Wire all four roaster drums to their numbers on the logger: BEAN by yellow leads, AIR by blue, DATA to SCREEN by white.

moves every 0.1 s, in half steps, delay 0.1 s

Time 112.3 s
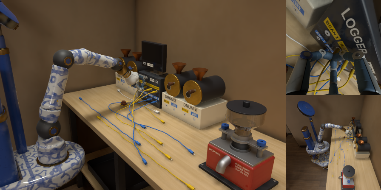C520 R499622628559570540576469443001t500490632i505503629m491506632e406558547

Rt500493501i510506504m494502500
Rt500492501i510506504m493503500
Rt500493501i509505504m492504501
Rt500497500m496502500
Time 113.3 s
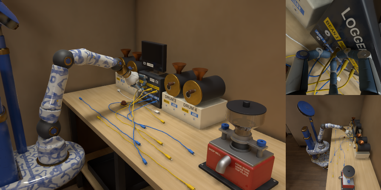C520 R499622628559570540576469443019t500483633i515509632m484509632e405558547

R483488489500496500500t500494500i505503500m496502500
R469478481500492500500
R452472474499482497500
R439472471499470497500
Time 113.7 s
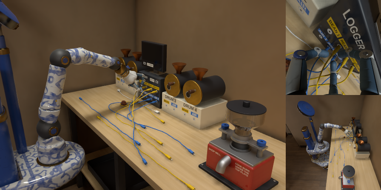C520 R495619626558569542577469445027t500478633i519511632m482511632e402557543

R422476474496460498500
R406482481496452498500
R393496497496446498500
R388508510494444500500
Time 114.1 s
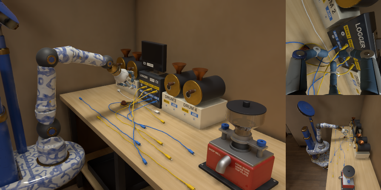C520 R479614620547569556588466469030t500477633i520512632m481511632e390553532

R384516520494444500500
R383518521494444500500
R382518523494442500500
R384518524494442500500
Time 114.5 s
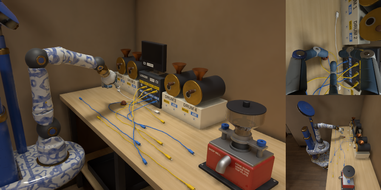C520 R453617624523571567593463507030t500477633i520512632m481511632e383553526

R386520525493442501500
R387522527493442501500
R392526527491446501500
R399530526491448501500
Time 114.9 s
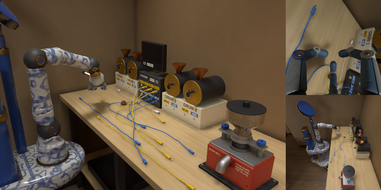C520 R428621629495574567581464546030t500477633i520512632m481511632e382553525

R411534526493452501500
R427536524493460501500
R445538523495466502500
R459540520495472502500
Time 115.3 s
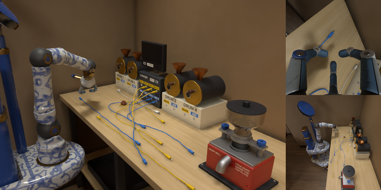C520 R410627634476577558562466571030t500477633i520512632m481511632e387553531

R474536515497484501500
R483528510
R493516506500498500500
R499508502
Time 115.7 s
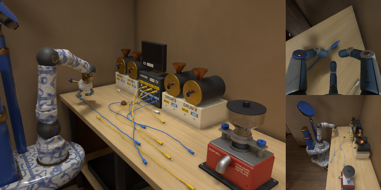C520 R401636638466579551550469581030t500477633i520512632m481511632e391554538

R500502500
R500500500
hold
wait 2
R493510512t500506500i496497500m504498500
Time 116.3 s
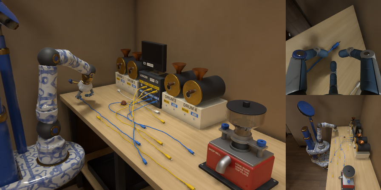C520 R401637638465579551549469581030t500477633i520512632m481511632e392554538

R486520524500498500500
R484528528500496500500t500506500i496497500m504498500
R486528524502496501500t500501500i498499500m502499500
R489526517t500501499i497498499m503498499
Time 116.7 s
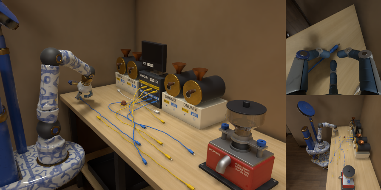C520 R398641642465579550548469582021t500483633i516509633m484509632e394555543

R494522510500500500500t500501500i498499500m501499500
R496514505t500504500i496498500m504498500
R499508502i496498501
Rt500504500i496498500m504498500
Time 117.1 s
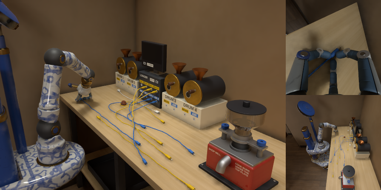C520 R396646645464579550547469583015t500485632i514508632m486508632e396556546

R500506500t500504501i496497500m504497501
R499506502t500504501i495497500
R499506502t500499500i498499500m499500500
Rt500502497i496498497m503497496
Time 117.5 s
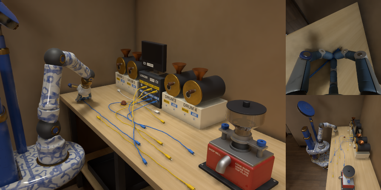C520 R397646645464579550548469582007t500489633i510505633m490506634e396556546

Rt500503497m504497496
Rt500503498
R500506500m505497497
Rt500504498m505496496
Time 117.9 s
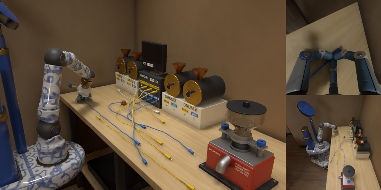C520 R396646645464579550548469582005t500489632i508504630m490506632e396556546

Rt500504497i497499500m506495495
R499502502
R499488502t500505496i496498499m507494493
R502470501500502500500t500506496m508494493
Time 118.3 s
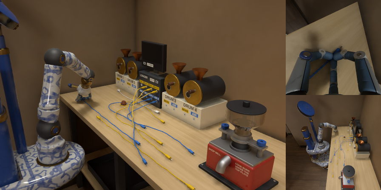C520 R396646645464579550548469582004t500489632i507504630m491506633e396556546

R504450502502512501500
R505438504503524499500t500504498i497498498m506496496
R512428507503538499500
R524424514503548499500
